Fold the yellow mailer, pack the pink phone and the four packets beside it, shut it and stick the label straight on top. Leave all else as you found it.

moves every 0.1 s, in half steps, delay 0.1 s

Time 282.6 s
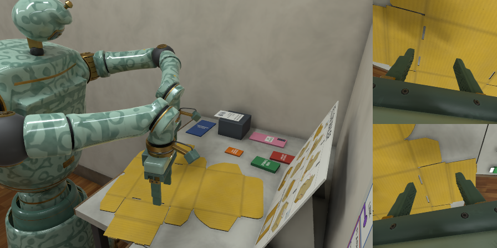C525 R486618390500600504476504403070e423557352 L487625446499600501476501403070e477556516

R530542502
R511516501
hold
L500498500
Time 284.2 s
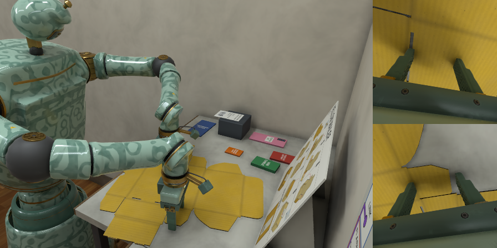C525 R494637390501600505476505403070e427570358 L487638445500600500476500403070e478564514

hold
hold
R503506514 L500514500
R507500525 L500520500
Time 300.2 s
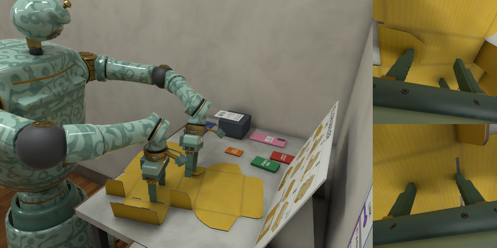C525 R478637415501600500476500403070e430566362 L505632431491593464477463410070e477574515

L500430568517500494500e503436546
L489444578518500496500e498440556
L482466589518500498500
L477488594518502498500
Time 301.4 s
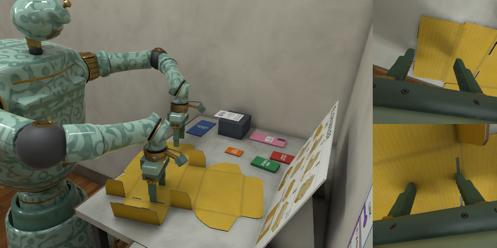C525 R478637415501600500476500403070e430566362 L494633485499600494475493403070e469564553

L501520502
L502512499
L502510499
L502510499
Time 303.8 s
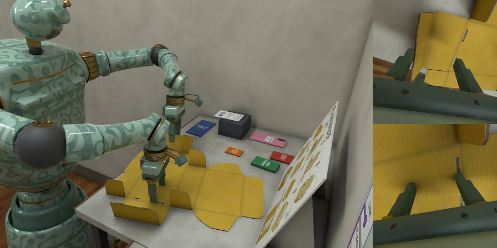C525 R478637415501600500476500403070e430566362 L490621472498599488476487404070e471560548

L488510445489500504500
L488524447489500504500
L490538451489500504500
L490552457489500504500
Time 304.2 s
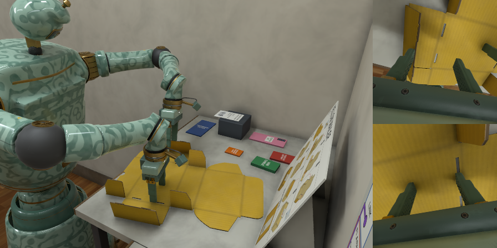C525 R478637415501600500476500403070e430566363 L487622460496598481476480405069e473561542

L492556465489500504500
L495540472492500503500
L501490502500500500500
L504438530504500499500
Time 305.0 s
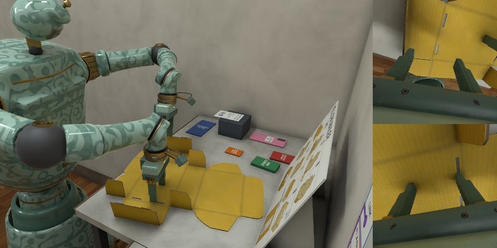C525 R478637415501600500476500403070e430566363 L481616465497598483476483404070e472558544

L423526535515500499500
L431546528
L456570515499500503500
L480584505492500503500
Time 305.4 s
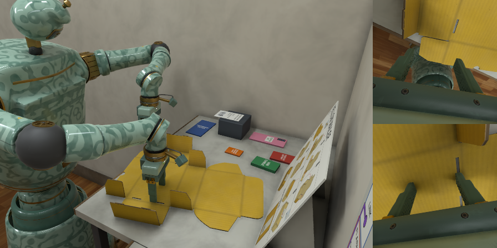C525 R478637415501600500476500403070e430566363 L466623472498599490476490404070e471556548

L494568500492500503500
L500538500
L502518499
L502512499
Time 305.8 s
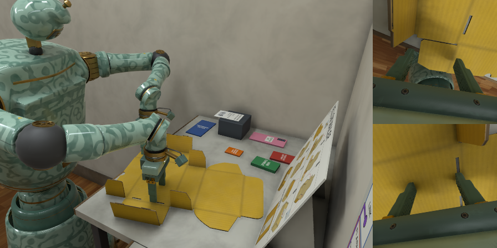C525 R478637415501600500476500403070e430566362 L464635472497599486476486404070e470566550

L502510499
L502510499
L502508499
L502508499
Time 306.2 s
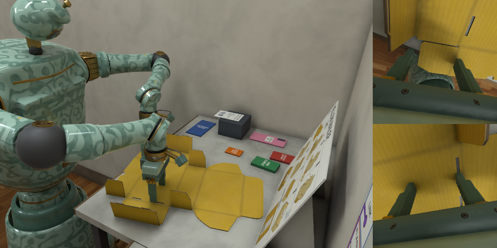C525 R478637415501600500476500403070e430566363 L464637472497599486476486404070e470567550

hold
hold
L499508485508502499500
L495508474516502497500
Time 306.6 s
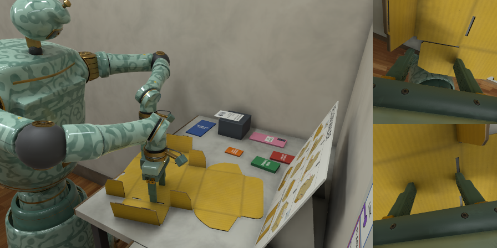C525 R478637415501600500476500403070e430566363 L464637472498599488476487404070e470567550

L496506476
L497502486
L500496487
L500488487
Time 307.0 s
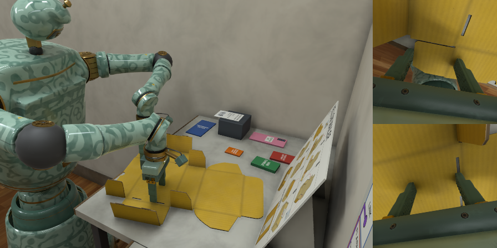C525 R478637415501600500477500403070e430566362 L464638470499600495475495403072e474566541

L500478487496500501500
L499472484
L497468478
L497464472494502502500
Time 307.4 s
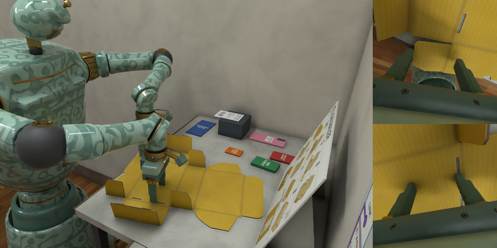C525 R478637415501600500477500403070e430566362 L463634469499600496476496403072e474563540

L493462462491502503500
L490466453486502503500
L489474444482502504500
L488484439477500506500
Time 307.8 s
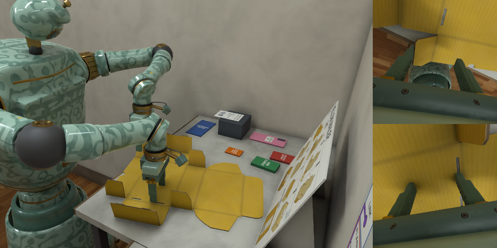C525 R478637415501600500477500403070e430566362 L462624462498600492476492403071e475557537

L488500439473500507500
L489512443473502507500
L489528449475502508500
L491540456475500508500
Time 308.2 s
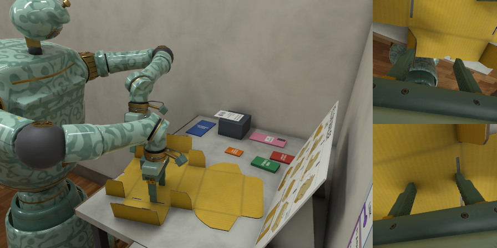C525 R478637415501600500477500403070e430566363 L458621450495597477476476406068e476559533

L495550466479500507500
L495538472482500504500
L495538480489500504500
L499532490
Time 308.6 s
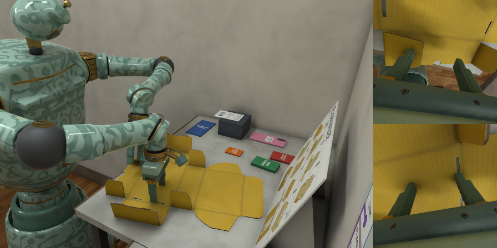C525 R478637415501600500477500403070e430566362 L457629443492594466477465409070e476569532

L504494507502500499500
L510456522508500497500
L514436533510500499500
R498522501 L514436542513504495500
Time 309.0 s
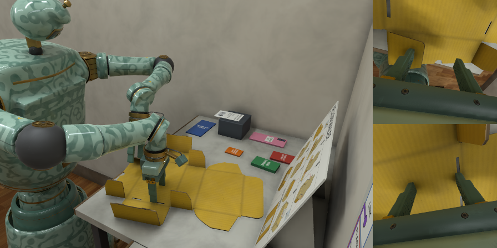C525 R478637415501600500477500403070e430566362 L458626446492594467476466409070e476568533

R498504501 L512452555515528489500
R499486504501502502520 L509472564518552483503
R505480520 L505486558515564482500
R507482538500500500525 L502492544511568483500
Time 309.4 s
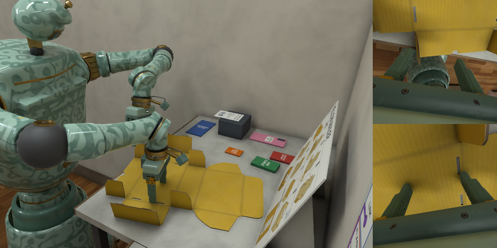C525 R479636415500600500476500403090e431565362 L460617457494598479452479415073e474559539

R509490545 L501498527508570487500
R512496542 L502504512505570490506
R507508525 L502506506503570490500
R501518508 L500504506503568490503
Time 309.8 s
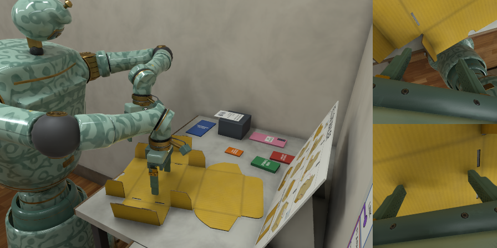C525 R481634424499600500477500403110e434564370 L460617462495599487413489451079e474559541

R498518501 L500504506502568489500
R498512501 L502506506502568489503
R500510500 L503506508503568490500
R500510500 L502504506503564490500
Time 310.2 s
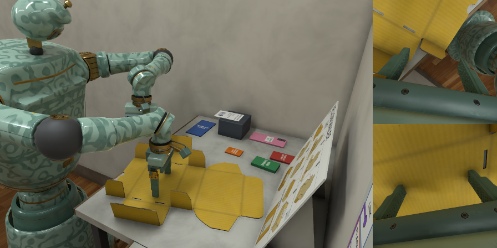C525 R481637425500600500476500403110e435566371 L461618464497600492400497501085e474562540

L501504502502540493500
hold
hold
hold
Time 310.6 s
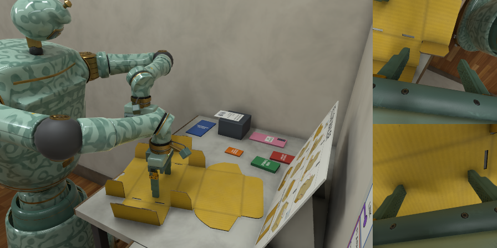C525 R481637425500600500476500403110e435566371 L461619464499600493403501525085e474564539

hold
hold
L503500501
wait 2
L500502500
hold
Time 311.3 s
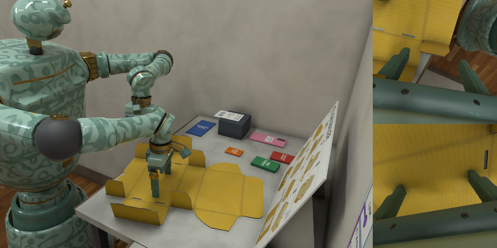C525 R481637425500600500476500403110e435566371 L461619464499600493403501525085e474564539

R498510501 L500506500
R498516501 L499530498
R497524499 L501556496
L504568494499498503500
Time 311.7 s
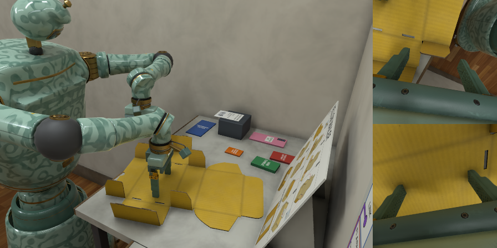C525 R481637425500600500476500403110e435566371 L461621464499600494403501525085e474566539

L509566495
L511534496
L516500497
L518478496
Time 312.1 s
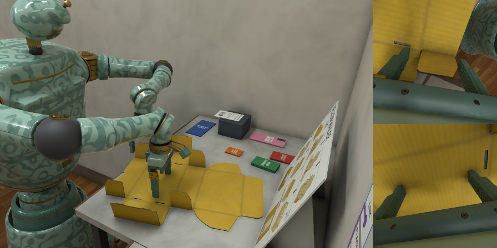C525 R481637425500600500476500403110e435566371 L463634463498600493403499524085e474574538

R497524499500498500500 L520472495
L525470493499500496500
L531470492500500494500
L537468490499500490500
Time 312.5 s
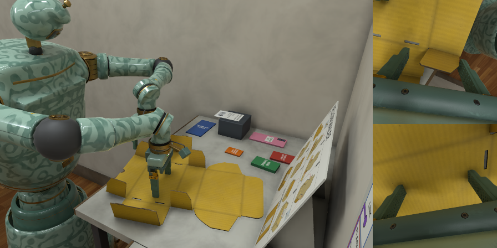C525 R481637425501600500476500403110e435566371 L466628463498600493403500524086e474571538

L543470490495500487500
L547476488
L549484488501498496489
L544492487
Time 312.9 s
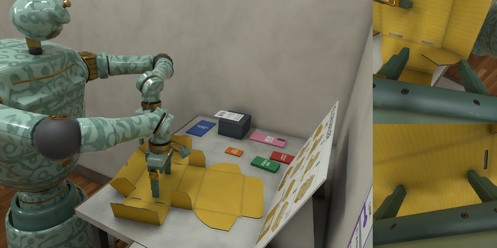C525 R481637425501600500476500403110e435566371 L473622461504600491403506524086e475567538

L539500489499500496492
R497524499501500502500 L535504492
L532508493499500498492
L527512493
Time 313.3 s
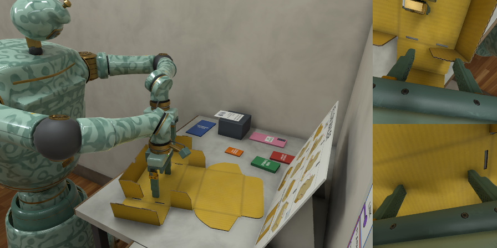C525 R481637425501600500476500403110e435566371 L481620459505600491403507524068e475567536

L525512492500500500488e501516491
L519512494
L513512495501500502488
L511514496
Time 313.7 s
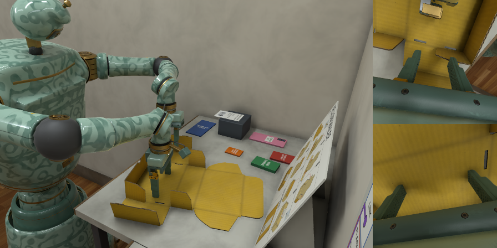C525 R481637425501600500476500403110e435566371 L485622458504600492403506524049e476569534

R497520499 L511516496500498500488
R498496501 L511520496
R496466501 L507520496
R484428503 L499512498
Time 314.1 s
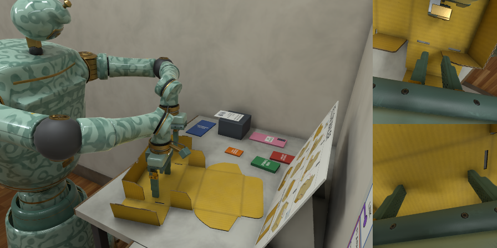C525 R480637425500600500477500403110e435566371 L488624457503600492403505524024e476571533

R468414507
R455426511499500498500
R444444515499500496500
R429462520497500492500
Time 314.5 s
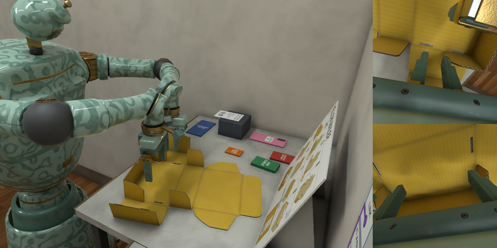C525 R475621426502600500477501403110e432555367 L488625457503600492403505523024e476571533

R421480523497500492500
R446502514
R479518505500500500500
R496524501
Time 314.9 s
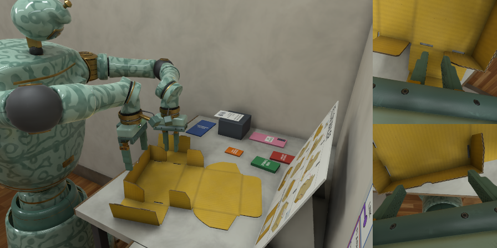C525 R461617430507600499477500403110e429548365 L488625457503600492403505523024e476571533

R500520500
R500516500
R498514501
R498512501
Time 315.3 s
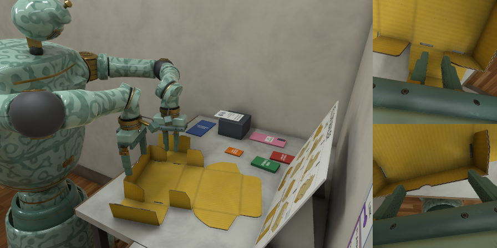C525 R461621430507600499477500403110e430550365 L488625457503600492403505523024e476571533

hold
R498512501500500500500
hold
hold
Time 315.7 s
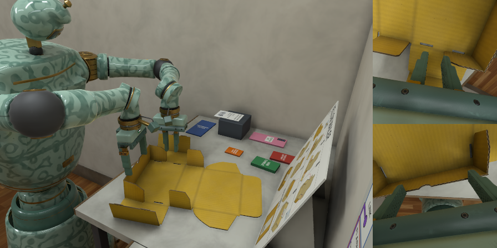C525 R461621430507600498477500403110e430550365 L488625457503600492403505523024e476571533

R498518501 L498498501
R498522501 L498490501
R500524500 L500470500
L500454500500502500532
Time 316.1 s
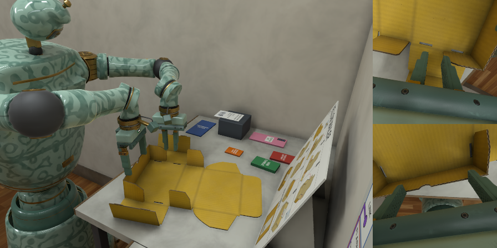C525 R460621430507600498477500403110e430550365 L487624457504600492403505524024e476571533

L494462502501500502500
L489482506502498506540
L493492504503498508526
L504494501502500506515
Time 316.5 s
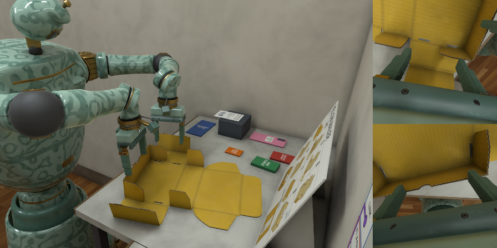C525 R460621430507600499477500403110e430550365 L485617458501600492403503523082e476566533

L528496495501500504500
L551500489
L576504482
L590508478
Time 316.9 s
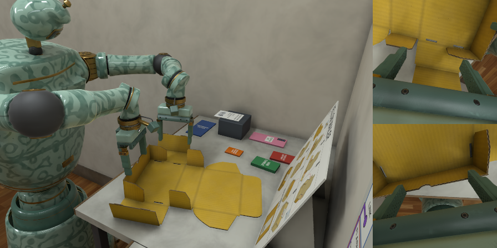C525 R460621430507600499477500403110e430550365 L493616456499600493403500523094e476565531

L578528480
L557552487500498500500
L530578494
L506590498
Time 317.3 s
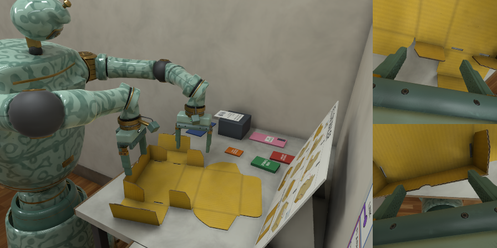C525 R460621430507600499477500403110e430550365 L507624453498600494403499522094e477570522

R500524500 L492556503
L487508505
L485482505
R500524500500502500500 L483474506
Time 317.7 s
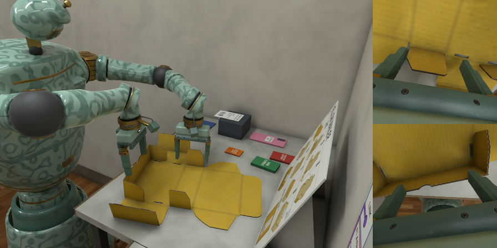C525 R460621430507600499477500403110e430550365 L505632453499600493403500522094e477576522

Re504522499 L479472505501500502500
L472470505500502506500
L467470507501502510500
L461470509503500514500
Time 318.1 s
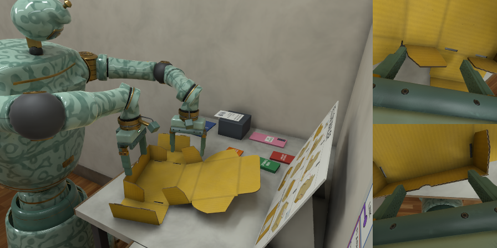C525 R460621430507600499477500403110e430551365 L501625454497600493403499523095e477572525

L456476509
L456486509
L455494511
L456498509
